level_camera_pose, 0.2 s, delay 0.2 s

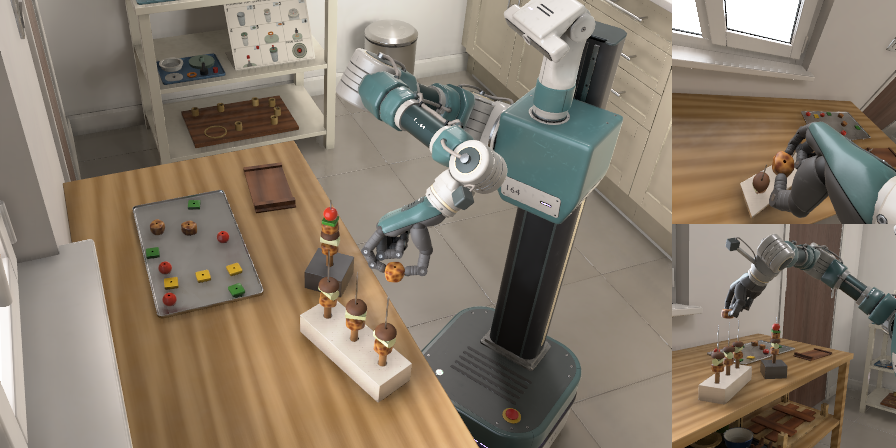R 111 822 881, -9 93 -36, -98 -2 20, 16, tips 17 25 106, 17 68 108, 6 44 66, -10 42 59, -21 41 53. Base. Camera 1820, 1 63 78, 100 -2 0
R528706470491593464402498520016t500500500i500500500m500500500r500500500l500500500 B500500500

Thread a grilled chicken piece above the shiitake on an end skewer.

R526709465491593464402498520012t500502499i500496499r500500501
